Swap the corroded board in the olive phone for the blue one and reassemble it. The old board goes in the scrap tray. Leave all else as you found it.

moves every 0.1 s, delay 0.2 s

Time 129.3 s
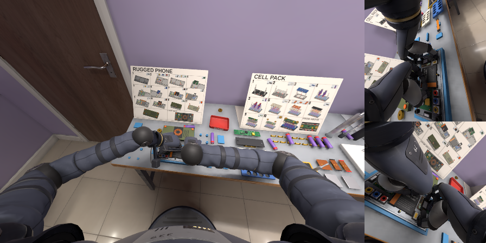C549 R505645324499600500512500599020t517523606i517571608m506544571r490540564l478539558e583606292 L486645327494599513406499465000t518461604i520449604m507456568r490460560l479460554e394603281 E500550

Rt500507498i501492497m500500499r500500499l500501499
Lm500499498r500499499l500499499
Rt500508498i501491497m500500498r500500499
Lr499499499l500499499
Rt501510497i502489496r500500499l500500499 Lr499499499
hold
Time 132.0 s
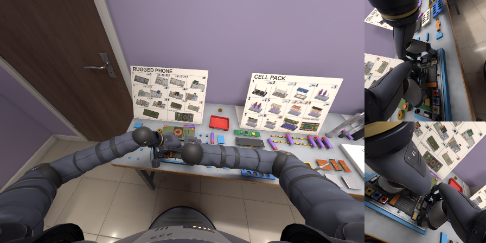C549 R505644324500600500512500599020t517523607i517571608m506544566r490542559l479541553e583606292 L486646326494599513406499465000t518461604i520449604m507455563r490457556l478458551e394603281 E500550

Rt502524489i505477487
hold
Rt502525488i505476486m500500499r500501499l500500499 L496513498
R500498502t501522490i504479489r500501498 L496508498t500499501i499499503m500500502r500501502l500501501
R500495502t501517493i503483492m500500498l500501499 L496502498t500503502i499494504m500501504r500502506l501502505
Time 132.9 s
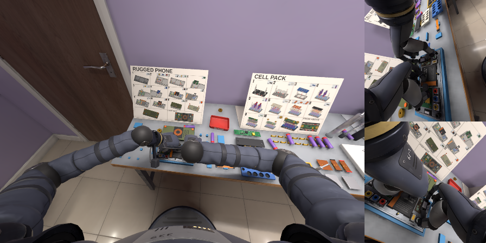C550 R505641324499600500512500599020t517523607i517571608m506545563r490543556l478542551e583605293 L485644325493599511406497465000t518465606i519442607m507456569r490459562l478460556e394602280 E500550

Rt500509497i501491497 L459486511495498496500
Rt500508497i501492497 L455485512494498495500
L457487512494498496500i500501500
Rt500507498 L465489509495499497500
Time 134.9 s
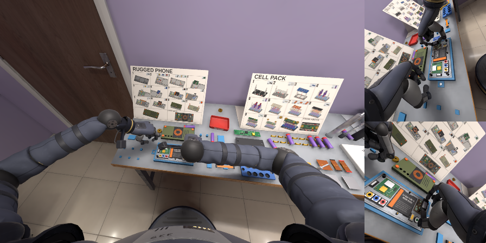C550 R505640324500600500512500599020t516522607i517571608m506545563r490543556l478542551e583604294 L460634332500600500408500461004t518467606i518439608m506457574r490460566l479461560e377588272 E500550

R531493485 L500500499
R539497480
R542503475e543491475
R538509474e540490473
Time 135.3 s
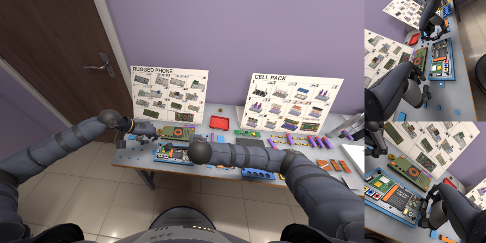C550 R513637320500600500512500599020t516522607i517571608m506545563r490543556l478542551e590603291 L460634332501600500408500461004t518467606i518439608m506457574r490460566l479461560e377588272 E500550

R529514479
R519516486
R510517492
R504515496
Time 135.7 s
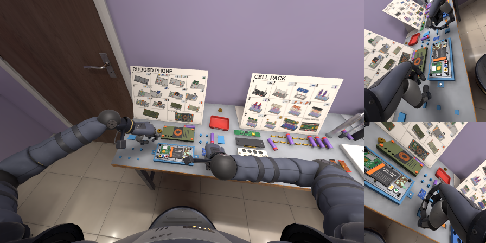C550 R528641311499600500512500599020t516522607i517571608m506545563r490543556l478542551e606599280 L460634332500600500408500461004t518467606i518439608m506457574r490460566l479461560e377588272 E500550

R501512499
R500509499t501505498i501495498
R500504500t500502499i500498499
Rt500499500i500501500
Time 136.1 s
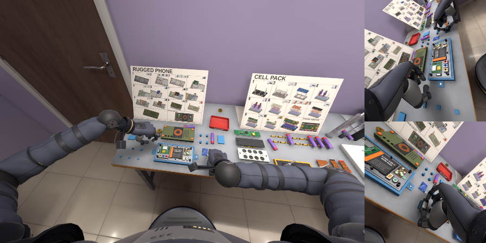C550 R531647308500600500512500599020t516522607i517571608m506545563r490543556l478542551e609600275 L460634332500600500408500461004t518467606i518439608m506457574r490460566l479461560e377588272 E500550

Rt499498500i499502500
R500500500t499496500i499503500
Rt500498500m500499504r500498503l501498502
Rm500498507r500497504l500499503
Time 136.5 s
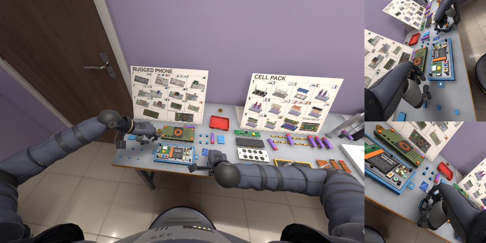C550 R531648308500600500512500599021t517522607i517571608m506545563r490543556l478542551e609600275 L460634332500600500408500461004t518467606i518439608m506457574r490460566l479461560e377588272 E500550

Rm500498507r500498506l501498506
Rm500500506l500500504
Rm500501505l500500502
Rr500500502l500500502
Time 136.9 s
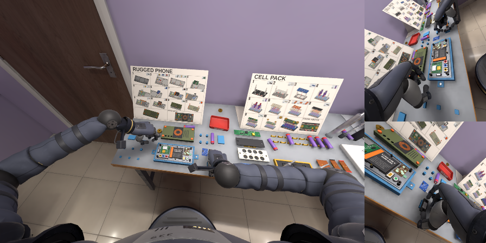C550 R531648308500600500512500599024t516519607i516574608m506542569r490540560l478540555e609600275 L460634332500600500408500461004t518467606i518439608m506457574r490460566l479461560e377588272 E500550

R500498500t501504500i501495500r500500503l501499503
R499490501t501511500i501488500r500500503
R496481504t501512500i501489500
R486477513i501494500
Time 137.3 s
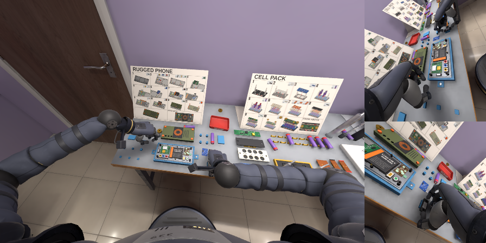C550 R531648308500600500512500599023t517520607i517573608m506543574r490540564l478540558e609600275 L460634332500600500408500461004t518467606i518439608m506457574r490460566l479461560e377588272 E500550

R474477522501500500500t499497500i500499499e472502530
R464483528502500499500t500496499i501496498m500500498r500500498l500500499e462504535
R460491530503500499500t500499500i500499500m500500501r500500501l500499500e458506531
R460498525t501503500m500500501r500500501l500500501e459507523
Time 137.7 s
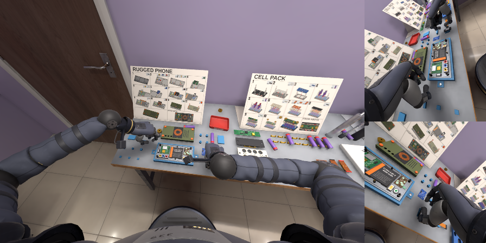C550 R525639313499600500512500599007t517531607i518563608m506543574r490540566l479539560e603600283 L460634332500600500408500461004t518467606i518439608m506457574r490460566l479461560e377588273 E500550

R464502518503500500500t500504500r500500501l500500501e463506517
R471507511t500501499i500498499l500501500
R480511506502500500500t500503498i501495498m500500498r500500498l500500498
R489512502t500501500i500499500m499500500r500500499l501500500
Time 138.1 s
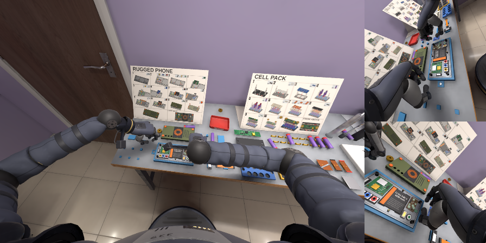C550 R509637324501600504512496599007t518531607i518562608m506543574r490540566l478539560e586603293 L460634332500600500408500461004t518467606i518439608m506457574r490460566l479461560e377588272 E500550

R496511500t500503499i500498499m500500499r500500499l501500499
R499507499t500500501i499503501m500500501r500500501l500500501
hold
hold
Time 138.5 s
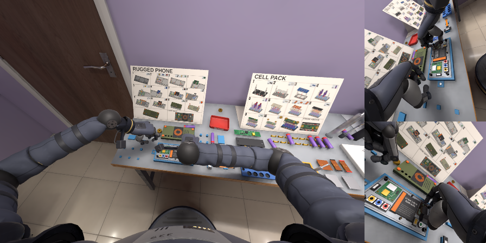C550 R503641326501600505512495599003t517533606i518559607m506543573r490540565l479539559e580605294 L460634332500600500408500461004t518467606i518439608m506457574r490460566l479461560e377588272 E500550

hold
hold
R501504500500502500500
R501507501501504500500
R500508501501504500500
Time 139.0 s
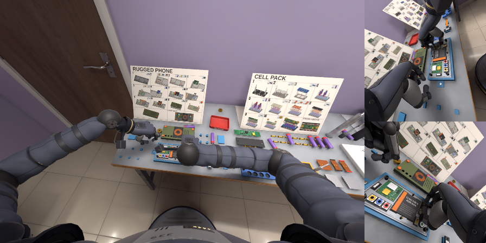C550 R503642326501600506512494599004t517533606i518561608m506543574r490540566l478539560e580605294 L460634332500600500408500461004t518467606i518439608m506457574r490460566l479461560e377588272 E500550

R500507501
R500506500
R500504500
hold
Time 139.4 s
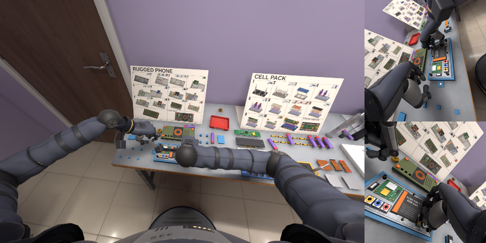C550 R503645326501600506516494598004t517533606i518561608m506543574r490540566l478539560e579607292 L460634332500600500408500461004t518467606i518439608m506457574r490460566l479461560e377588272 E500550

hold
Rt500504500i500496500
Rt500505500
Ri500495500
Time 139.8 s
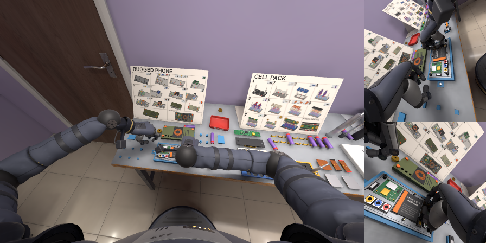C550 R503646326501600507517493598004t517533606i518561608m506543574r490540566l478539560e579607292 L460634332500600500408500461004t518467606i518439608m506457574r490460566l479461560e377588273 E500550

Rt501498500i501495500
Ri501495500
Rt500499499i500499499
Rt500504498i500498498m500500499r500500499l501500498
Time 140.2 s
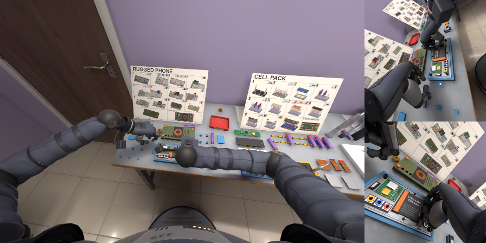C549 R503646326501600506517494598000t517535606i519556608m506543574r490540566l478539560e579607293 L460634332500600500408500461004t518467606i518439608m506457574r490460566l479461560e377588273 E500550

Rt501506498m500500497r500500497l501500497
Rt501506498i501495498
Rt501506498i501494497m500500497r500500497l500500497
Rt501507497i501493496m500500497r500500497
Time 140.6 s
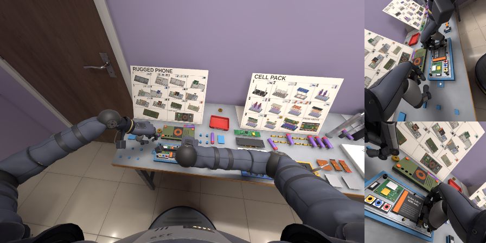C550 R503646326501600506516494598000t517535606i519556608m506543573r490540565l479539558e579607292 L460634332500600500408500461004t518467606i518439608m506457574r490460566l479461560e377588273 E500550

Rt501508497m500500497r500500497l501501498
Ri501492496m500500497r500500497l501501498
hold
Rm500500497r500501497l500500498
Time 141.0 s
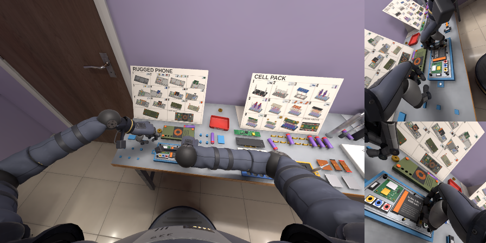C550 R503646326501600506516494598000t517535606i519556608m506543569r490540561l479539555e579607292 L460634332500600500408500461004t518467606i518439608m506457574r490460566l479461560e377588272 E500550

hold
Rm500500497l500501498
R501502500
R501500500m500501498r499501499l500501499
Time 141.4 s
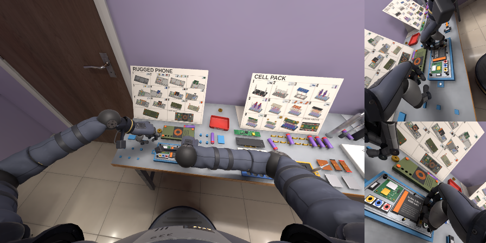C550 R503646326501600507517493598000t517535606i519556608m507543565r490541558l479540552e579607292 L460634332500600500408500461004t518467606i518439608m506457574r490460566l479461560e377588272 E500550

R501497500
R501493500
R498492500t501505498i501495497m500501500r500502499
R491494499t501503499i501497498
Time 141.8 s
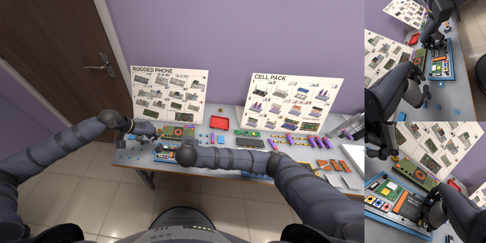C550 R503645326501600506517494598000t517535606i519555608m507544563r490542557l478541551e579607292 L460634332500600500408500461004t518467606i518439608m506457574r490460566l479461560e377588272 E500550

R484497499m500500501r500501500e484499506
R481499499m500500502r500500501l500500501e481499507
R482500499t500504498i500496498
R490503499
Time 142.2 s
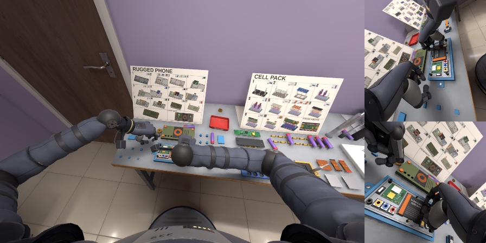C550 R498643326501600506517494598000t518535607i519555608m507545563r490543556l478541551e575607294 L460634332500600500408500461004t518467606i518439608m506457574r490460566l479461560e377588272 E500550

R497505499
hold
R500501500
hold
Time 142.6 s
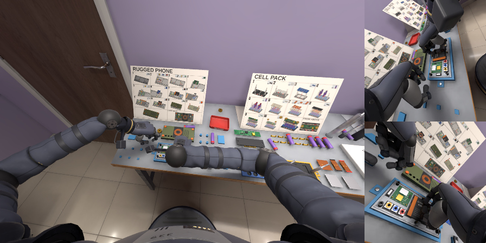C550 R495644326501600506517494598000t517535606i519555608m507545565r490543557l478541552e571607295 L460634332500600500408500461004t518467606i518439608m506457574r490460566l479461560e377588272 E500550

hold
Rt500503499i500497498r500500501
Rt500501500i500499500r500500501
Rt500499500i500501500r500500499
Rt500497500i500503500r500500499
Rt500496501i499504500
Rt500497500
Rt500497500
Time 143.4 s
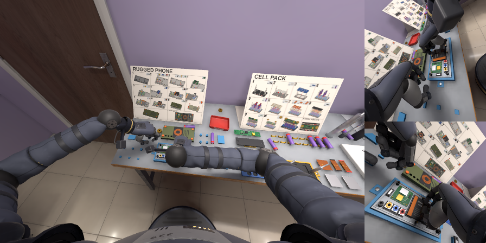C550 R495644326501600506517494598002t517534606i519557608m507545565r490543557l478541552e571608295 L460634332500600500408500461004t518467606i518439608m506457574r490460566l479461560e377588272 E500550

hold
hold
hold
R502497498498499500500t500494500i499507499m500499502r500499502l500500502
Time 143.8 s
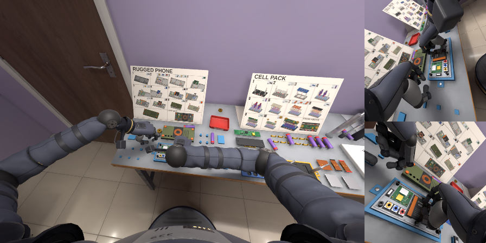C550 R495644326501600506517494598007t517530606i518559608m507545565r490543557l478541552e571608295 L460634332500600500408500461004t518467606i518439608m506457574r490460566l479461560e377588272 E500550

R503493497495497501500t499485500i498515499m500499505r500498503l500499504
R504492496494497501500t498487501i498514500m500499507r500497504
R504494496495497501500t499494500i499509500m500500506r500497504l501498503
R503497497497498500500m500500504l501499503
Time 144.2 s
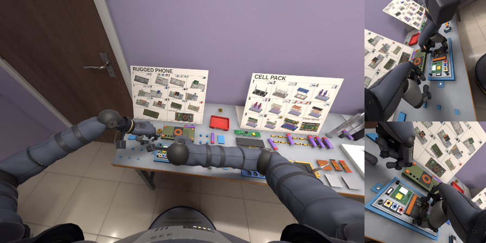C550 R495643325500600502514498599022t517520606i517570608m507544568r490541560l478541555e572607295 L460634332500600500408500461004t518467606i518439608m506457574r490460566l479461560e377588272 E500550

Rt500501500r500500502l501499503
Rt500501500
Rm500500501r500501501
Rr500501501
Rr500501502
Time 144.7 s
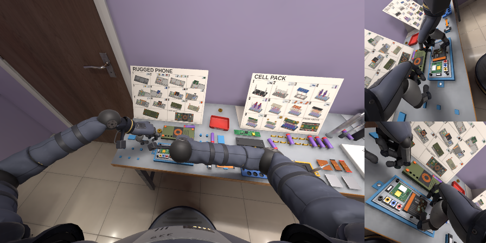C550 R496641324500600498512502599027t516518607i516576608m507544574r490539564l479539559e574606295 L460634332500600500408500461004t518467606i518439608m506457574r490460566l479461560e377588272 E500550

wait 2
R500504500500504500500
R500508500500507500500
R500509499
R500507499
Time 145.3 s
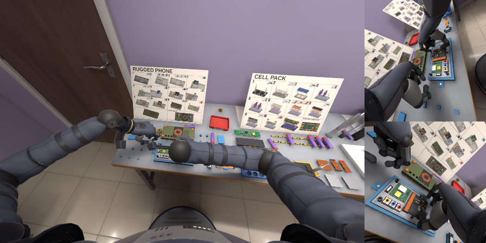C550 R496643324500600498515502599027t516518607i516576608m506544574r490540566l479539559e573607295 L460634332500600500408500461004t518467606i518439608m506457574r490460566l479461560e377588272 E500550

R500505500
R500504500
hold
hold
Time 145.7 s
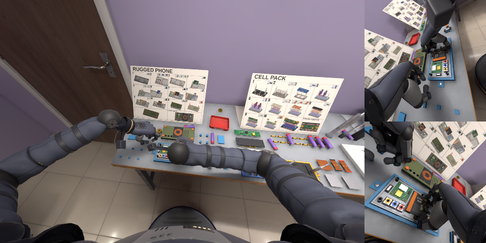C550 R496645323500600498518502598026t516518606i516576608m506544574r490540566l479539559e572608294 L460634332500600500408500461004t518467606i518439608m506457574r490460566l479461560e377588272 E500550

Rt501504500i500496500
R501502500t502511500i501489500
Rt501502500i501498499m500500499
Rt500501499i500498498m500500497r500500498l500501498
Rt500502499i500497498r500500497l501500497
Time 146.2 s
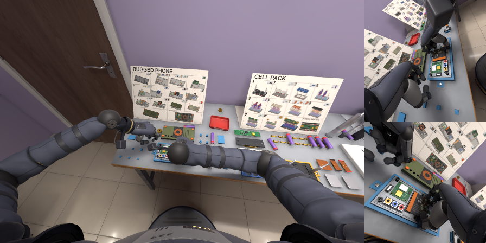C550 R496645324500600498518502598024t516520606i516574608m506544574r490540566l479539559e572609294 L460634332500600500408500461004t518467606i518439608m506457574r490460566l479461560e377588272 E500550

Rt500504499i500496499m500500497r500500497l501500497
Rt501505499i501495499m500500497r500500497l500500498
Rt501506499i501494499m500500497r500500497l500500498
Rm500500497r500500497l500501498
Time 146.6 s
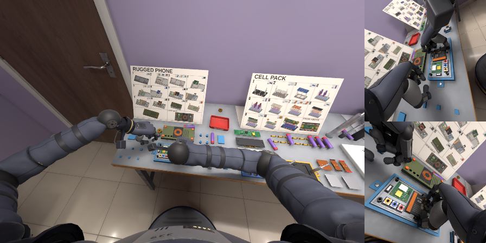C550 R496645324500600498518502598022t516522606i517573607m507544571r490540563l479539557e572609294 L460634332500600500408500461004t518467606i518439608m506457574r490460566l479461560e377588272 E500550

Rm500500497r500500497l501501498
R500498499
R500494499m500500497r500501498l500501498
R500488500
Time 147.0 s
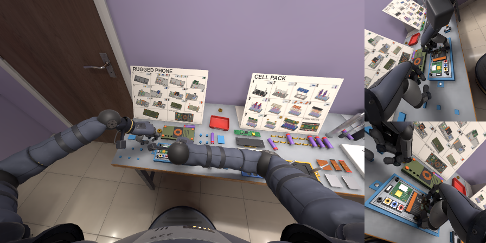C550 R496645324500600498518502598021t516522606i517573607m507544568r490540560l479540554e572609294 L460634332500600500408500461004t518467606i518439608m506457574r490460566l479461560e377588272 E500550

R500486500 L500500500
R500490500i501494498m500501498r499501499l500501499
hold
R500499500
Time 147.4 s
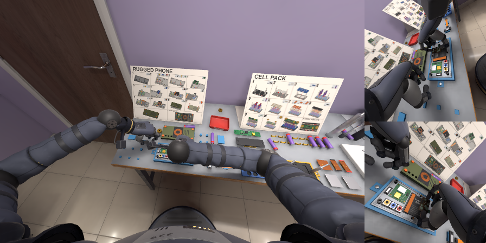C550 R496641323500600498518502598021t517522606i517572607m507544564r491541557l479541552e571608294 L460634332500600500408500461004t518467606i518439608m506457574r490460566l479461560e377588272 E500550

Rt500507498r500501499
hold
hold
R507484503500497500500e509490507
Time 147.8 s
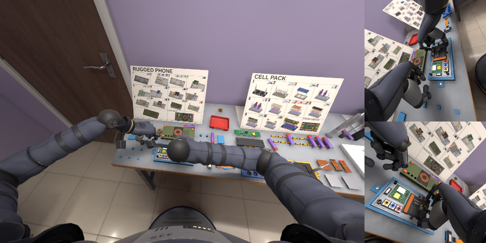C550 R496640323500600498518502598022t517522606i517572607m507545563r490542557l478542551e571607295 L460634332500600500408500461004t518467606i518439608m506457574r490460566l479461560e377588272 E500550

R515469508500493500500e519481511
R529468515500489501500
R540477519500486500500
R548486523500484500500
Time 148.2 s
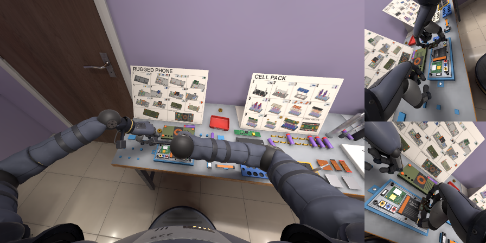C550 R499634325500600498513502599022t516522606i517572607m507545563r490542556l478542551e575603297 L460634332501600500408500461004t518467606i518439608m506457574r490460566l479461560e377588272 E500550

R550493524500483500500
R551497524500482501500
R550499524500482501500e553471471
R550500524501482500500
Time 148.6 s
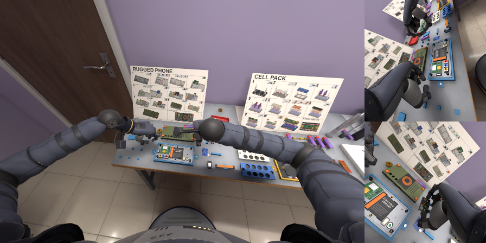C550 R518627334500600498490502600022t516522606i517572607m507545563r490542556l478542551e598594292 L460634332500600500408500461004t518467606i518439608m506457574r490460566l479461560e377588272 E500550

R550500525501482500500
R550500525501483500500
R550499525501484501500
R546499523501486501500
